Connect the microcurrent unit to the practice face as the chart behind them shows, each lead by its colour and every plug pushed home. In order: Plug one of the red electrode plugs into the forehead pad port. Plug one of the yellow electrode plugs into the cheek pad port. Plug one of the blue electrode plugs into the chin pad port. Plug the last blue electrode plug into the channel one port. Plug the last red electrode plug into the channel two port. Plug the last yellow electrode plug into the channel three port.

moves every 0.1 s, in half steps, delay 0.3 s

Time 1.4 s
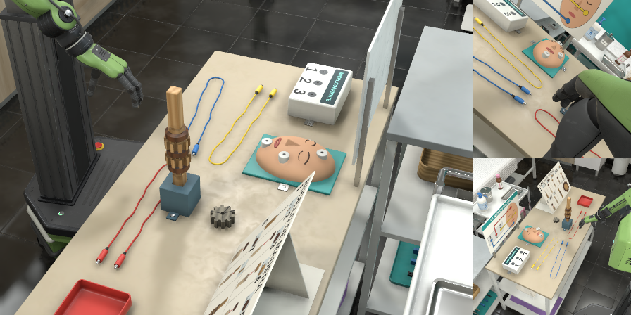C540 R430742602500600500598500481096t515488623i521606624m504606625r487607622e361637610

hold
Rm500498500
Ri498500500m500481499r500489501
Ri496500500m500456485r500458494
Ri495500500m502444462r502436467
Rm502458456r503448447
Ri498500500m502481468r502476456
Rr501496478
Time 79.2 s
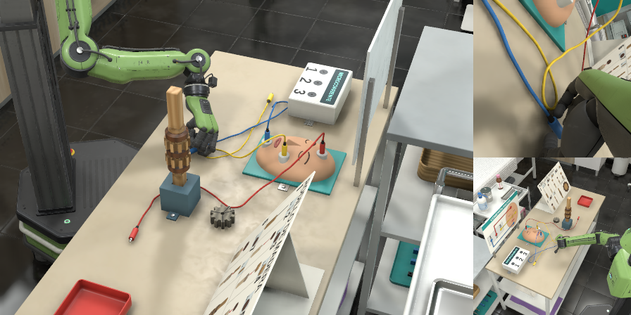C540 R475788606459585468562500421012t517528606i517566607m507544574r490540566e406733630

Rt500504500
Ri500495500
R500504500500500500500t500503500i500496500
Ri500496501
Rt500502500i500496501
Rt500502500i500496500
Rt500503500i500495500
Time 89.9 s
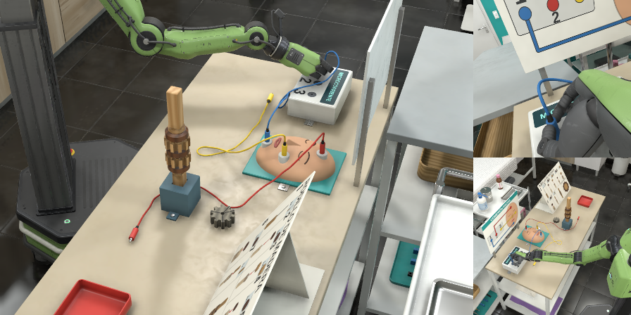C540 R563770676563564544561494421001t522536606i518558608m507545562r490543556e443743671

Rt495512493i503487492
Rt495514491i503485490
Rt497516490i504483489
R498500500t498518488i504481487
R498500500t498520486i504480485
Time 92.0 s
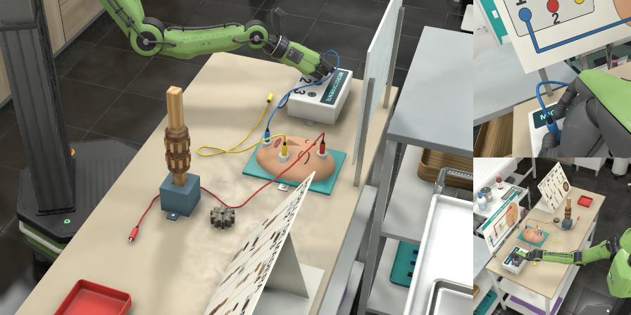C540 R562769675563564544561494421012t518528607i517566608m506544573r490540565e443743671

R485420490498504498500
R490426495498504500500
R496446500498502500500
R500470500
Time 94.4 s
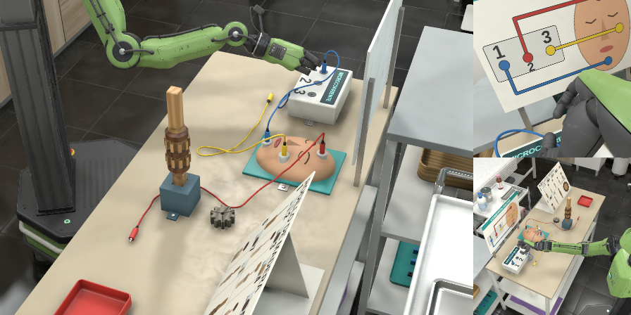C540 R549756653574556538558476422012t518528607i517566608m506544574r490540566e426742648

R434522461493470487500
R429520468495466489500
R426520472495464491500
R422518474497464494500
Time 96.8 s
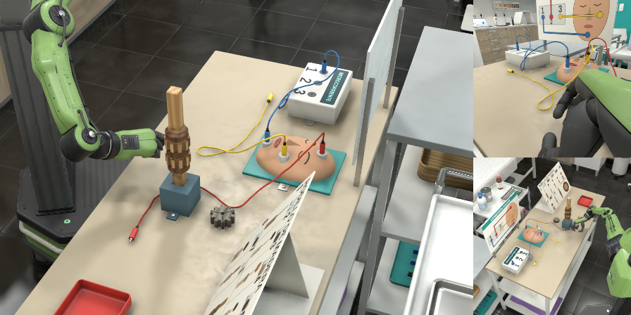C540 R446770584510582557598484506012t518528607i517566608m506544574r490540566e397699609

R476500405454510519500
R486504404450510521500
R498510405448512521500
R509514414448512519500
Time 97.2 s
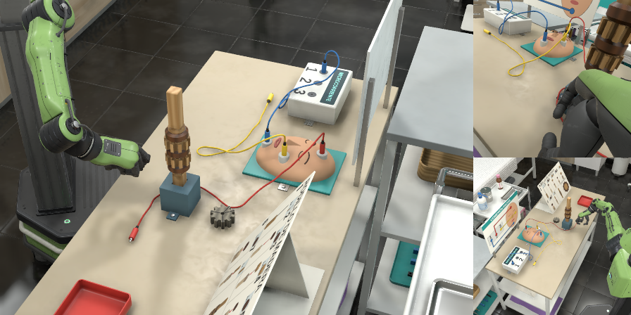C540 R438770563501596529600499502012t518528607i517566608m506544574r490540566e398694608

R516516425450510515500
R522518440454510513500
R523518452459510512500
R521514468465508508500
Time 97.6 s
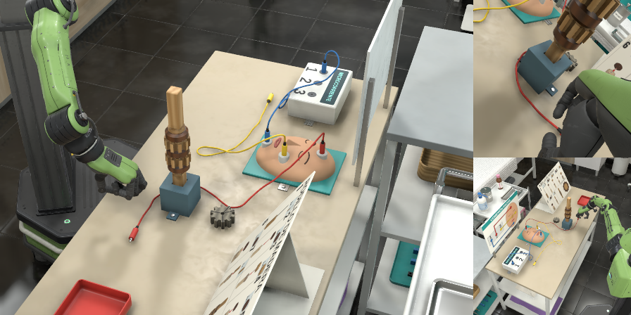C540 R438772545490599496599510493012t518528607i517566608m506544574r490540566e401690607

R516512480473504505500
R513508487484502502500
R509504493490502503500
R504502496494502501500
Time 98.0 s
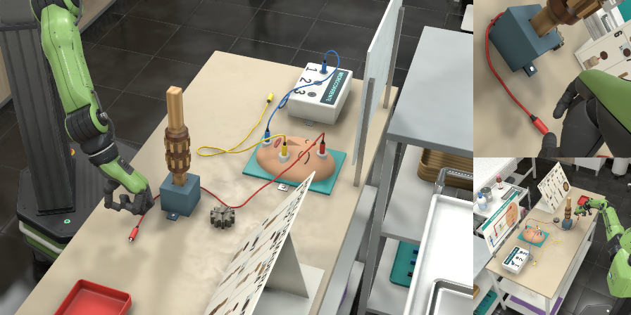C540 R442775535481594470598514484012t518528607i517566608m506544574r490540566e404686607

hold
hold
hold
R500504500496500498500
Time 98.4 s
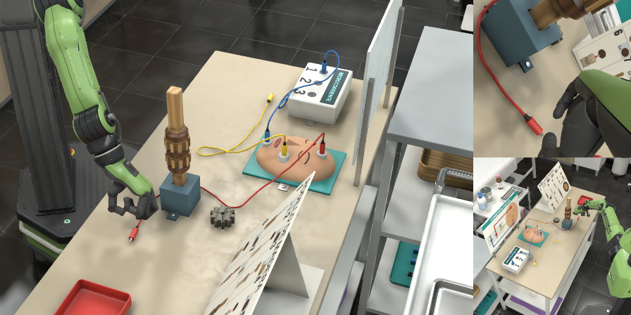C540 R444776533480591464597514482012t518528607i517566608m506544574r490540566e406686607

R500508498492500497500
R500514496488502495500
R502518496485502492500
R504522498485502494500
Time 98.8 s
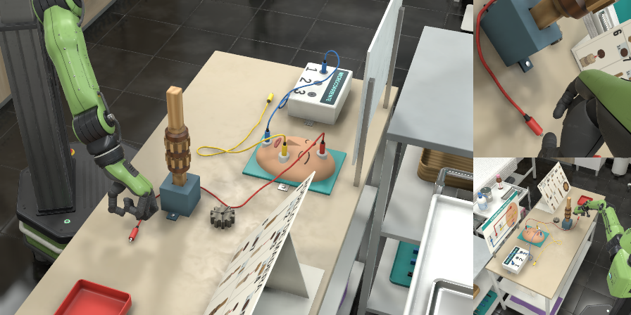C540 R444777533481590461597513481012t518528607i517566608m506544574r490540566e404687607

R506524501485504494500
R506524501485504494500
R506524503486504495500
R502522502490502495500
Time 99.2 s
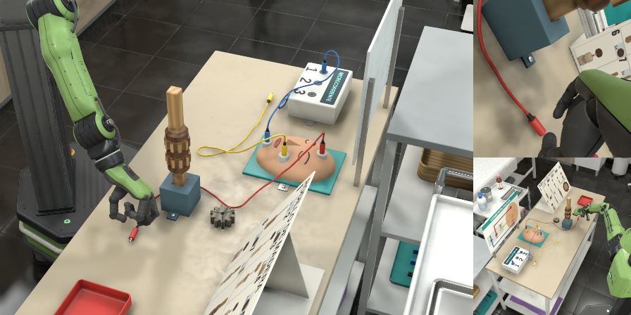C540 R445781532484586452597506478012t518528607i517566608m506544574r490540566e400691607

R500522502492500495500
R502520502
R502514502498498498500
R502508502
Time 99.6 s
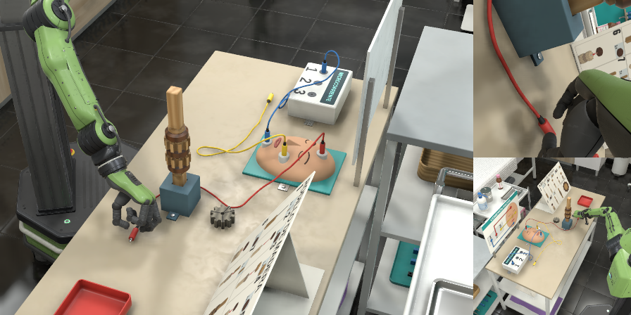C540 R445786532486583446597501476012t518528607i517566608m506544574r490540566e397699609

hold
R500504500500500500500
hold
hold
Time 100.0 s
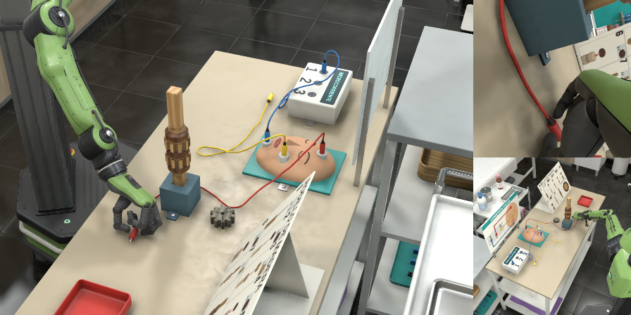C540 R446788532487583445597499477012t517528607i517566608m506544574r490540566e397702610

Rt501504500i501496500
Rt501505500i501495500
hold
Ri500495500
R500504500500500500500
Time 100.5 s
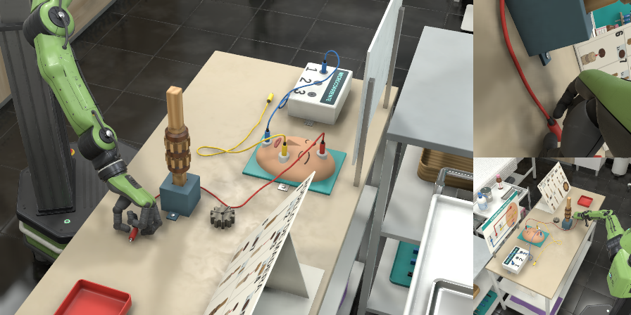C540 R446788532488582445597499477010t517529606i518565608m506544574r490540566e397702610

Rt500501500i500496500
Rt500502500i500496500
Ri500496500
Rt500498500i500500501
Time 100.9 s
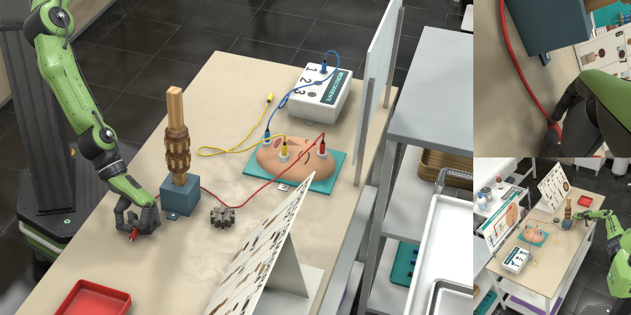C540 R446788532488582445597499477004t517533606i518560607m506544574r490540566e397702610

Rt501502499i501498499r500500499
Rt501506497i501495497m500500497r500500497
Rt501509496i501492496
R498502502m500500497r500500497
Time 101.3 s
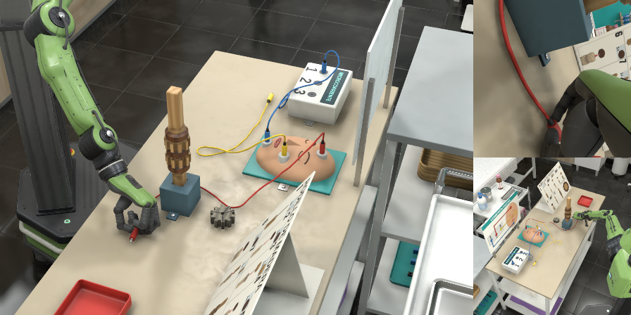C540 R446788532488582444597499477004t517533606i518559607m506544574r490540566e397702610

R498500502i501492497m500500497r500500497
R498496500t501508497m500500497
R498490498502502502500i502491496m500500497r500500497
R498482498504502502500t501507497i502492497m500500497r500501497
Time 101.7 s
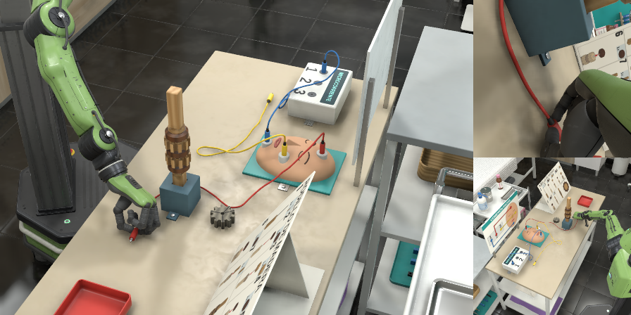C540 R446788532488582445597499477002t517535605i518559607m506544571r490540562e397702610

R498474498506500505500t501504498i501495498m500500497
R498472500510498505500t500503498i500496498m500500497r500501498
R496472500514496505500r500501498
R494474499515496506500m500501498
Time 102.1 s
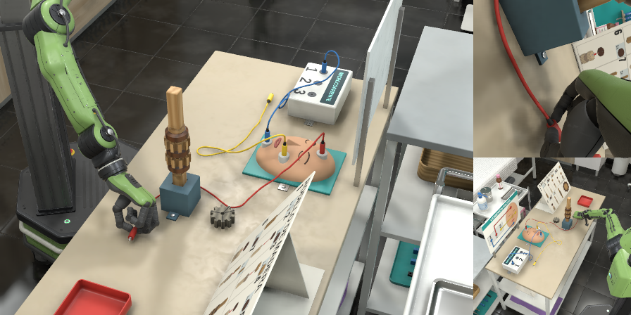C540 R445786532486583446597500476002t518534606i519558608m507544567r490541559e397699609

R494474499515496506500
R494474503517498506500
R496478504515498506500
R497484506512498505500
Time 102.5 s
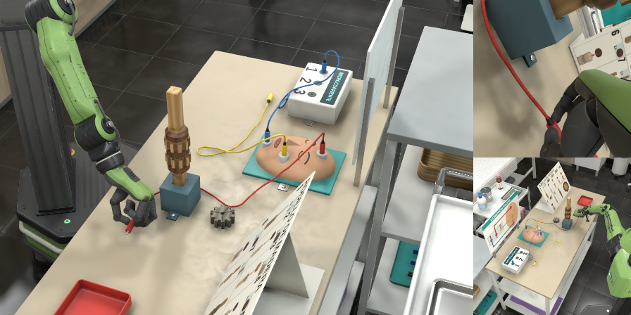C540 R444780532484587454598507479002t518534606i518558608m507544564r490542556e402690607

R498488504508500505500
R500492502506500503500
R500496502
hold
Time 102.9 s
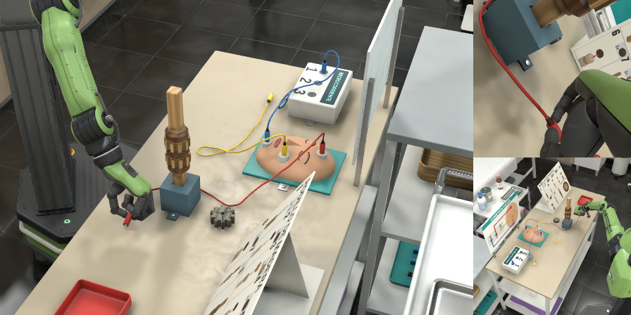C540 R444776533481591462597512481002t518534606i518558608m507545563r490542556e404687607

hold
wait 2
R497498506506500499500
R493494511515500495500
R490490517523502494500
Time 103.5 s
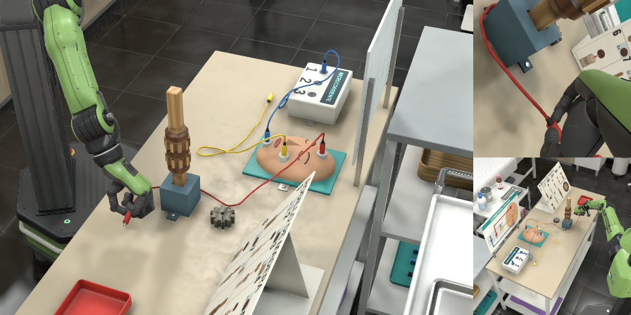C540 R443775533480591465597514482002t517534606i518558608m507545563r490542556e405686607

R487488525529502491500
R486486537535502490500
R483484546541500488500
R484482559546500487500r500501500
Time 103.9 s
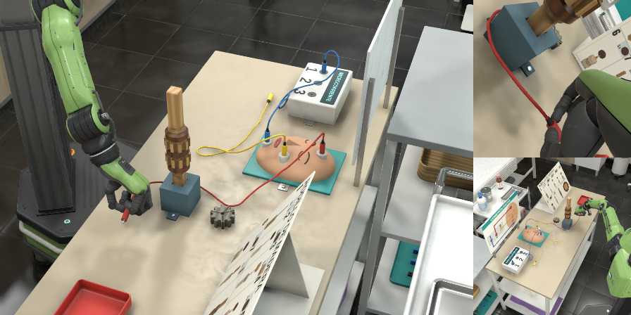C540 R442774536482595474598513483002t517534606i518558608m507545563r490542556e404687607

R487484569548498485500t500505498i501495497
R494488580550498485500t500506498i501494497
R501492589552496483500t500507497i501493496
R510498596552494483500m500500499
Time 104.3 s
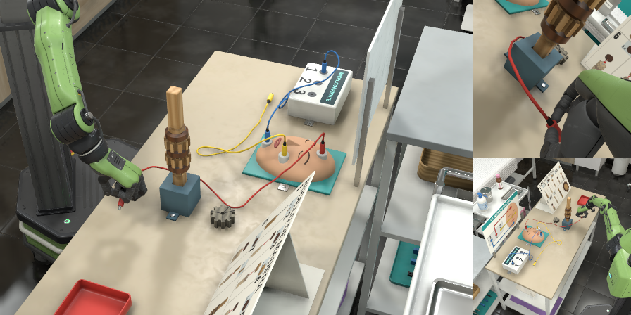C540 R439771546491600503598510485002t517534606i518558608m507545563r490542556e402689607

R520502599550494481500t501509496i502492495
R530504598546494483500
R540506597542492482500t501510496i502491495
R549506594538494484500
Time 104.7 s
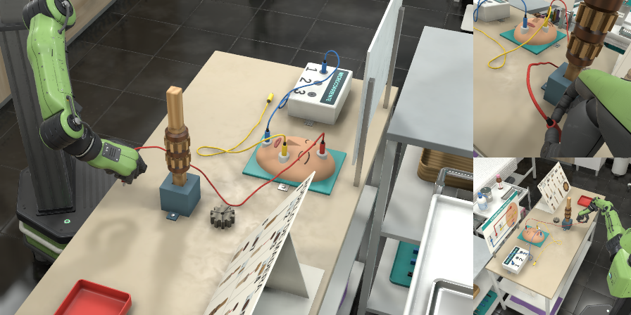C540 R440770565501592539600503491002t517534606i518558608m507545563r490543556e398694608

R555506590534496485500
R561506587530496487500
R566504585526498487500
R568502581521500488500
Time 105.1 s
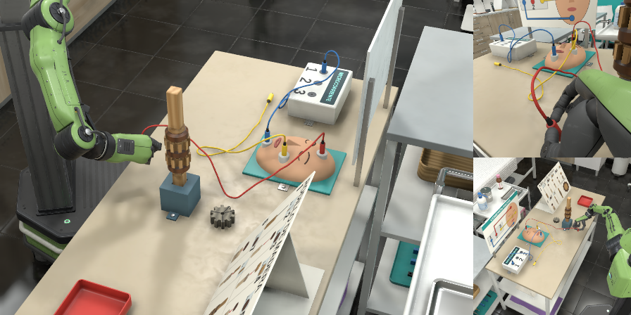C540 R448770587509575566600493495002t517535606i519558608m507545562r490543556e397699609

R568498577519502490500
R570496578517502490500
R573492576515504490500
R575490574513506491500
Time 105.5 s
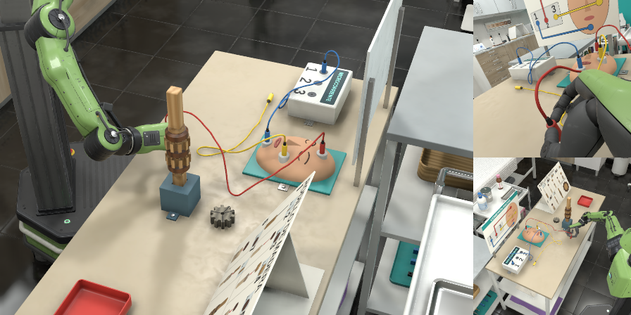C540 R464771608514557581599484495002t517535607i519558608m507545562r490543556e397705611

R575486572511508493500
R577482570511510493500
R580480567509514491500
R580476563507516491500
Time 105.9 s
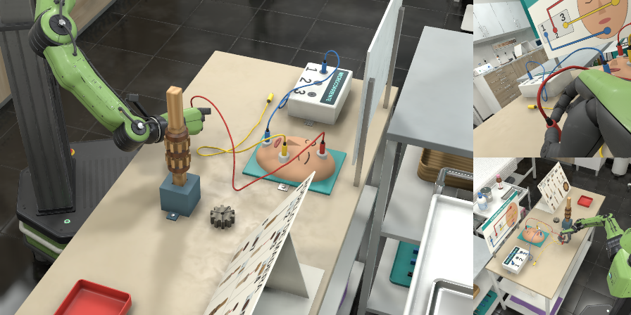C540 R479768625520547586597478489002t517535607i519558608m507545562r490543556e398710613

R582474561507520493500
R585470555507524493500
R587468549505526492500
R587468537503530494500
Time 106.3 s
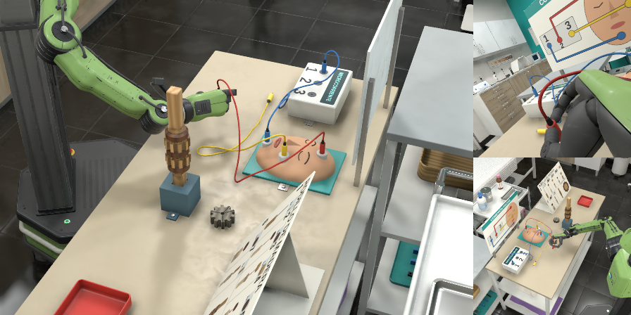C540 R494764638529540587595474480002t517535607i519558608m507545562r490543556e399714615

R587470529502534496500
R586474519502536498500
R583478511504538500500
R582486503504540504500
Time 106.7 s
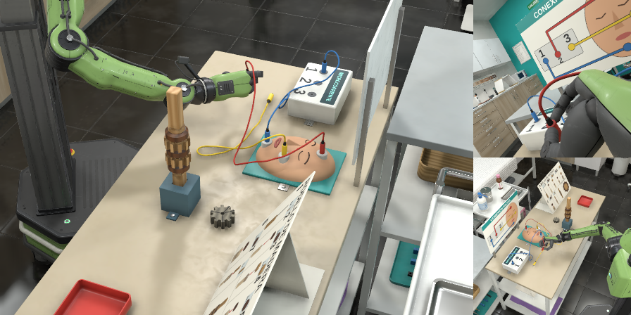C540 R515755650549534580587471459002t517535607i519558608m507545562r490543556e404724622

R580494500503540508500
R578502502503540512500
R578512508504538519500
R574520522507534525500
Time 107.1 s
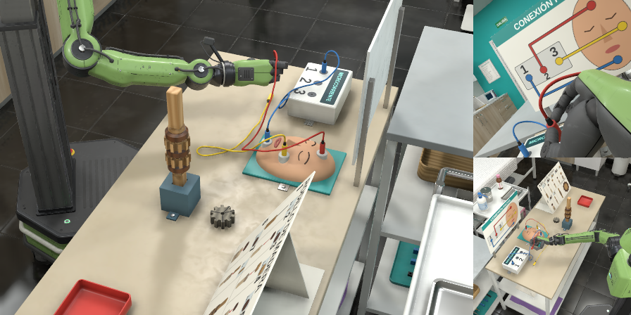C540 R534751651569533564572473436002t517535607i519558608m507545562r490543556e412735633

R571524534509528527500
R558524542507518527500
R542526541506510523500
R525528531505504515500
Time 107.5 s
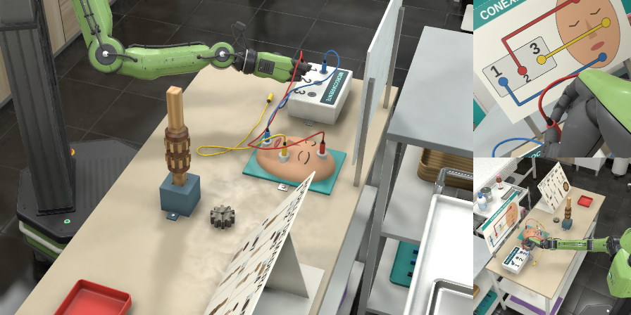C540 R550755654578541547556486418002t517535607i519558608m507545562r490543556e427743650

R512526519503500508500t501508496i501492496r500500499
R503522508t501507496
R502516502500500502500t500504498i500495498
R500510500
